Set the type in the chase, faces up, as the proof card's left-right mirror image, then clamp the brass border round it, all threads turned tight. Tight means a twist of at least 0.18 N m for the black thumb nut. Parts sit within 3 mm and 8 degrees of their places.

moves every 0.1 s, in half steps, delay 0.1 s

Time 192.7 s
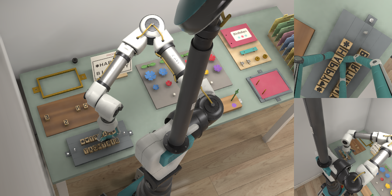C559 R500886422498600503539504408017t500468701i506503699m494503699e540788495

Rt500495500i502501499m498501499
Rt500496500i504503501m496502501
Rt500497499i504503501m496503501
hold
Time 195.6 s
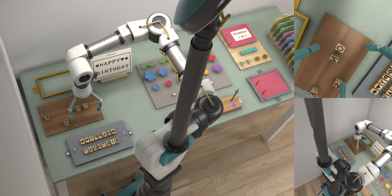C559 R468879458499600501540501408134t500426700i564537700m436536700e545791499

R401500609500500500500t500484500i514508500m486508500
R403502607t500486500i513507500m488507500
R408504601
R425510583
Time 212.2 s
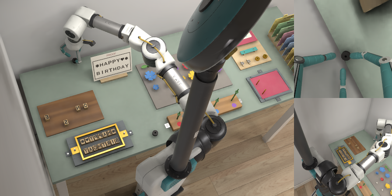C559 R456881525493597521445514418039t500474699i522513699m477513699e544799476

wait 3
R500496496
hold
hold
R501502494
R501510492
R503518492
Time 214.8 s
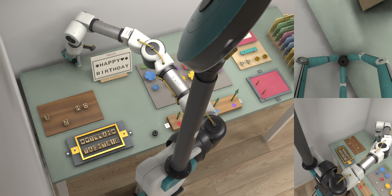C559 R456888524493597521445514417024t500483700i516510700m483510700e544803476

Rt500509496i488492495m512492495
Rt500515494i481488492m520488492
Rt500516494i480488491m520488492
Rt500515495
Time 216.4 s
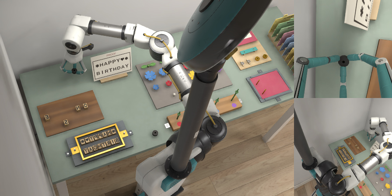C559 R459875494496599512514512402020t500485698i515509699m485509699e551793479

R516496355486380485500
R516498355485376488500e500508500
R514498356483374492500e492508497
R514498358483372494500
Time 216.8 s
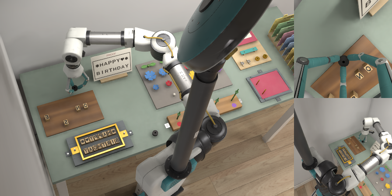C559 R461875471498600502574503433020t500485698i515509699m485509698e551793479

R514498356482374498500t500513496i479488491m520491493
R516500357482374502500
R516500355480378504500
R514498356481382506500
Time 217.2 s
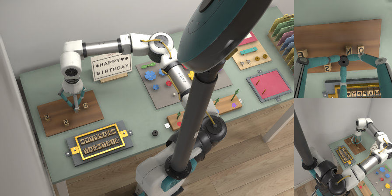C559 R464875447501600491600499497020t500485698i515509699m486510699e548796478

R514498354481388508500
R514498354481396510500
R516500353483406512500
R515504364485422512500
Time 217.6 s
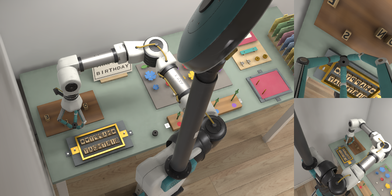C559 R466875423503598483584507554020t500485698i515509699m486510699e543801475

R513508378487438509500
R509518415491460507500
R506524449494478505500
R504520477
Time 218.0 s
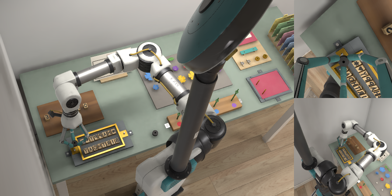C559 R467878406504598478565514575020t500485698i515509699m486510699e538805472

hold
R500504496
Ri478489491m519489493
hold
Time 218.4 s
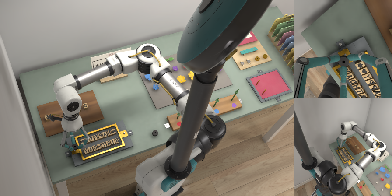C559 R468879405504597478564515576020t500485698i515509699m486510699e538806472

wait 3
R500500500
Ri478488490m520491492
hold
hold
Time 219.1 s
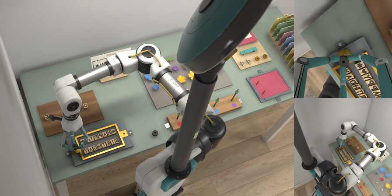C559 R468880406504597478564515575020t500485698i514510699m485509699e538806472

hold
R497498492504500502500
R497498488506500503500
R497500488
R497500490504500502500
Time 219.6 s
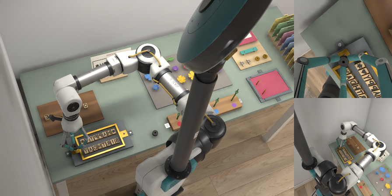C559 R467880405503598480564514576020t500485698i515510699m485509699e537805472

R500504496
R500506498
R500510498
R500512498
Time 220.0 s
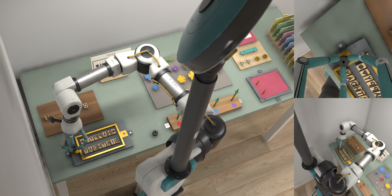C559 R467881405503598481564513576020t500485698i515510699m485509699e537805471

hold
hold
R500500496
hold
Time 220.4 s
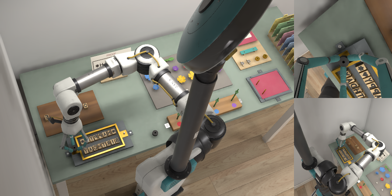C559 R467882405503598481564513576020t500485698i515510699m485509699e537806471

hold
hold
R500500496t501512496m521491492
R500504496
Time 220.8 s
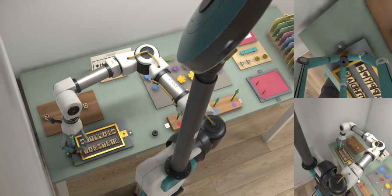C559 R467882405503598481564513576020t500485698i515510699m486510699e537806471

hold
R500504498
hold
hold
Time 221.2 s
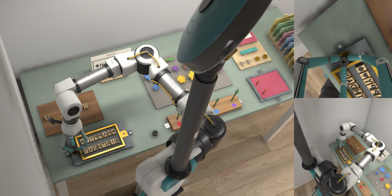C559 R467883405503598481564513576020t500485698i515509698m486510699e537806471

hold
Rt500506498i489494496m510495496
Rt500501500i500500501m500500501
Rt500499500i501500500m499500500
Rt500499500i501501500m499501500
Rt500498499i501501499m499501499
Rt500497500i502501500m498501500
Rt500493500i505503500m495502500
Rt500493501i504502501
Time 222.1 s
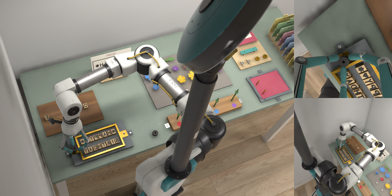C559 R467883405503598481564513576028t500481698i518511699m482512699e537807471

Rt500495501m496501501
hold
Ri501500500
hold
R500500496500486502500
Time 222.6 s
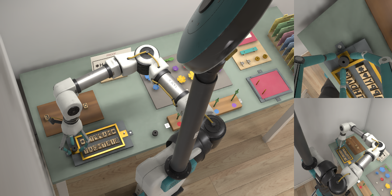C559 R467883405503598481564513576039t500474699i522513700m477513700e537807471

R500500496503464508500e498496498
R500498496504432514500t500499500
R500496496504404518500
R502496496506382519500
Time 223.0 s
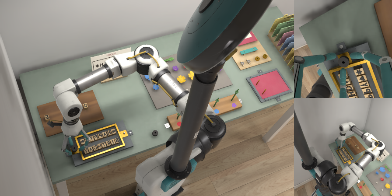C559 R467883405502599483537515592040t500474699i523513700m477513700e536806471

R502498496506372519500
R500498496506366519500
R500498496506366517500
R500498496508364517500
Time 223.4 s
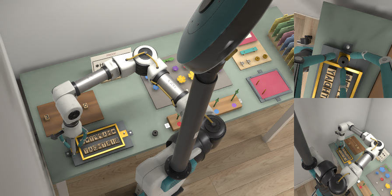C559 R467883405502599488465512593040t500474699i523513700m477513700e534806470

R500498496508364515500
R500498496508364513500
R502498496507364509500e489488491
R502498496509366507500
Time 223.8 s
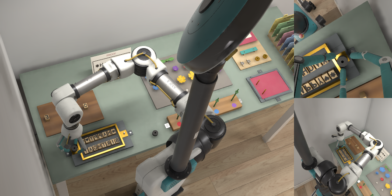C559 R467883405501600493410504543040t500474699i523513700m477513700e533805468

R502498496509366507500
R499498494509378505500
R500498496506396503500
R500498496506424501500
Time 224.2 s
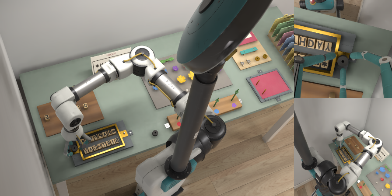C559 R467883405500600499403500475040t500474699i523513700m477513700e531803467

hold
R500498498502480500500
R500498498
hold
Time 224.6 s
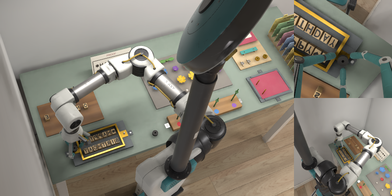C559 R467883405500600500410500457040t500474699i523513700m477513700e531803466

hold
R500498498500502500500t500503500i498498500m503498500
Rt500505500i496497500m505497500
R500498498500504500500t500505500i496498500m505497500
Rt500505500i496498500m505497500
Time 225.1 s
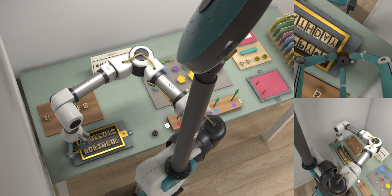C559 R467883405500600500410500457030t500478699i519511699m482511700e531803466

R500498496500504500500t500505500i496498500m505497500
Rt500505500i496498500m505497500
R500498496500504500500t500501500i495498500m501499500
Rt500506498i493496498m508495497
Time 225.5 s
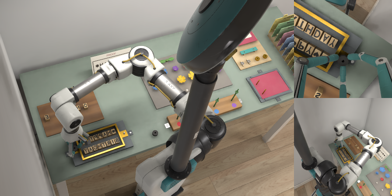C559 R467883405500600500409500459023t500482700i516509700m485509700e531803466

Rt500512495i486492494m516491493
Rt500517494i480488491m522487490
R500500498500498500500
R500500498500500500500
R500500498500538500500i482488492
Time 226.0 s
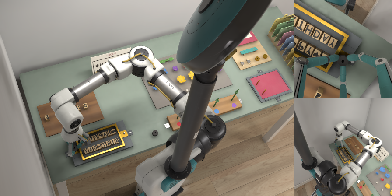C559 R467883405500600500409500459020t500483699i514509699m487508699e531803467

R500500498502586500500
R500500498502624500500
R500500496502642500500i481489492m519486492
R500500496500646502500
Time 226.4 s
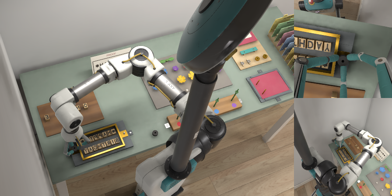C559 R467883405501600500401501514020t500483699i515508699m488509699e530803466

R500500496500648502500
R500498496500648502500
R500498496500650500500
R500500496500650500500e500494500
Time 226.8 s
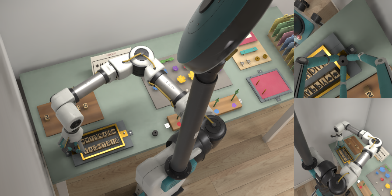C559 R467883405500600500444500583020t500483699i515508699m487509699e531803467

R500500496500650500500m519485491
R498500496500648500500
R498500496500648500500
R498498496500648500500
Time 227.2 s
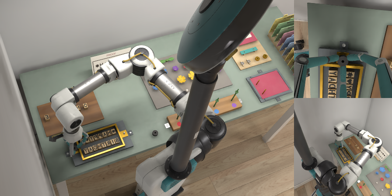C559 R467883405500600500523500597020t500483699i514509699m487508699e531802466

R498498496502650500500
R498500496502650500500
R498500496502650500500
R498500498500650502500
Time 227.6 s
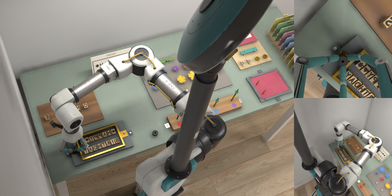C559 R467883405501600500588499548020t500484699i514509699m487509699e530802466

R498498498500648502500m518484491
R498498498500648500500
R498500498502648500500
R498500498502650500500
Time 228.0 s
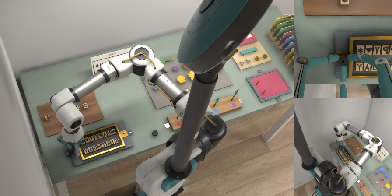C559 R467883405500600500595500467020t500484699i515509699m487508699e531801466

R498498498502650500500e500490500
R498498500500650500500
R498498500500650500500
R500498500500650500500
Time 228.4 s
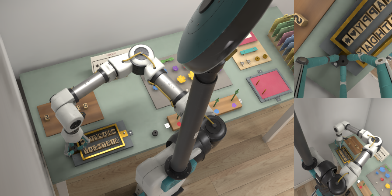C559 R467883405500600500539500408020t500484699i515509699m487508699e530800466

R500498498500650500500
R500500498500648500500
R500500498500640500500
R500498498502602500500
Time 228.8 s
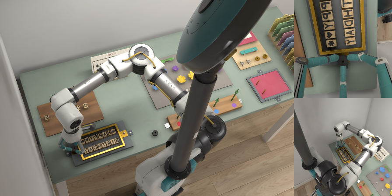C559 R467883405500600500459500409020t500483699i515508699m487508699e530799466

R500498498502558500500
Ri481488492m517483492
hold
hold
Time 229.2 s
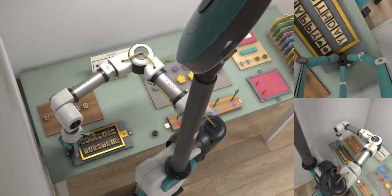C559 R467883405500600501437501422020t500483699i515508699m487508699e530799466

hold
Rt500508498i490494497m509492497
R500498498500492500500t500501500i500500501m501500500
R500498498500452500500t500499500i501500500m499500500
R500500498500408500500t500499500i501500500m499500500
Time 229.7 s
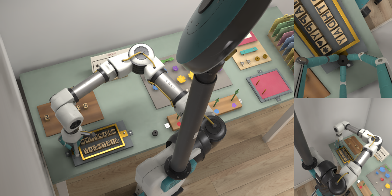C559 R467883405500600500442500418023t500482699i516510700m485509700e530799466

R500498498500374500500t500498499i501500499m498501499
R500496498500358500500t500498499i502500499
R502494496500352500500t500493500i505503500m493504500
R502494496500350500500t500495501
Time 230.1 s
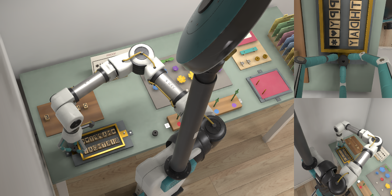C559 R467883405500600500512500401031t500477699i519511699m482510699e531800466

R500494496500350500500t500497501
R500496498500350500500
R500498498500350500500t500499500i501501500m499501500
R500498498502350500500
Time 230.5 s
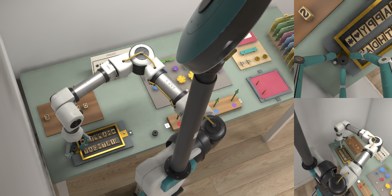C559 R467882405500600500582500443038t500474700i522513699m478513699e531801467

R500498498502350500500
R500498496500350500500e498498496
R500498496500350500500
R500498496500350500500
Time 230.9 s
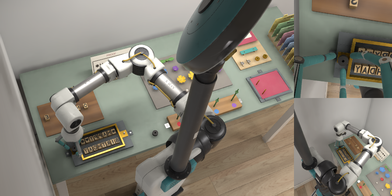C559 R467882405500600500597500523040t500474699i523513699m477513699e531801466

R500500498500350500500
R500500498500350500500
R500498498500352500500
R500498498500352500500
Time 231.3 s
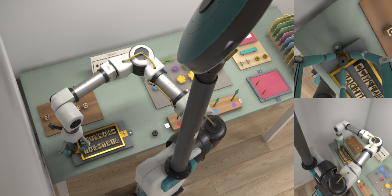C559 R467882405500600500548500588040t500474699i523513699m477513699e531802466

R500498496500350500500
R500498496500350500500
R500498498500350500500
R500500498500350500500
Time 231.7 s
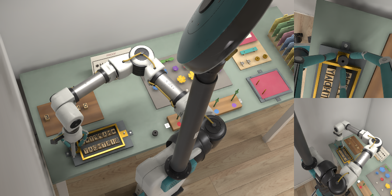C559 R467882405500600500466500594040t500474699i523513699m477513699e531802467

R500502498500350500500
R500502498500350500500
R500502498502350500500
R500500498502350500500
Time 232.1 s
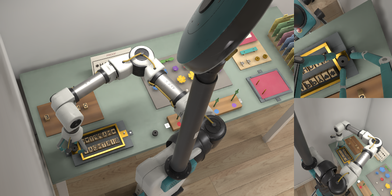C559 R467883405500600500407500538040t500474699i523513699m477513699e531803467

R500500496500350500500
R500498496500358498500
R500498496500396498500
hold
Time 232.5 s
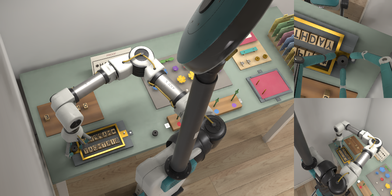C559 R467883405500600500408500462040t500474699i523513699m477513699e531804466

hold
hold
hold
hold
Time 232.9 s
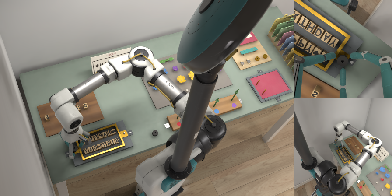C559 R467883405501600500412501453040t500474699i523513699m477513699e531804466

R502500500t500505500i496497500m504498500
hold
R502500500500502500500t500505500i496497500m504498500
R502498498500504500500t500505500i496498500m504498500
Rt500505500i496498500m504498500
